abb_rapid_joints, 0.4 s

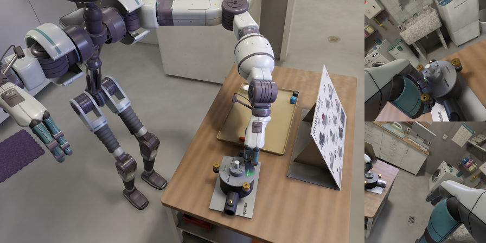R joints 103 94 -42 126 -88 88 -146, 496 -454 1294, 0 0 -100, 100 0 0, 119, tips 21 -14 152, 30 130 154, 6 130 155. L joints 113 37 -102 86 102 -41 -20, 811 56 921, 0 0 -100, -46 89 0, 16, tips 21 -39 154, 34 -75 155, 9 -76 155. Torso joints 464. Base. Camera 1124 -569 1795, -52 49 -69, 76 64 -12
T_ROB_R: MoveAbsJ [103.2,94.2,-42.1,126.4,-87.9,87.5,-146.4], vmax, fine, tool0;
T_ROB_R: g_MoveTo 119.0;
T_ROB_R: Set_thumb [21.3,-13.6,151.9];
T_ROB_R: Set_index [29.9,129.6,153.6];
T_ROB_R: Set_middle [5.8,130.3,154.5];
T_ROB_L: MoveAbsJ [112.7,36.7,-102.0,85.8,101.5,-41.1,-20.1], vmax, fine, tool0;
T_ROB_L: g_MoveTo 16.1;
T_ROB_L: Set_thumb [21.4,-38.9,153.7];
T_ROB_L: Set_index [33.9,-75.1,154.7];
T_ROB_L: Set_middle [8.8,-75.8,154.5];
Set_torso [463.8];
Set_base [0.0,0.0,0.0];

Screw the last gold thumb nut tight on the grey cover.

T_ROB_R: MoveAbsJ [103.1,94.4,-42.2,126.4,-87.8,87.3,-146.5], vmax, fine, tool0;
T_ROB_L: MoveAbsJ [100.1,29.8,-79.7,70.1,110.0,-70.3,-64.3], vmax, fine, tool0;
T_ROB_L: g_MoveTo 1.3;
T_ROB_L: Set_thumb [23.0,-52.4,149.3];
T_ROB_L: Set_index [32.8,-69.3,152.9];
T_ROB_L: Set_middle [8.7,-70.6,152.5];
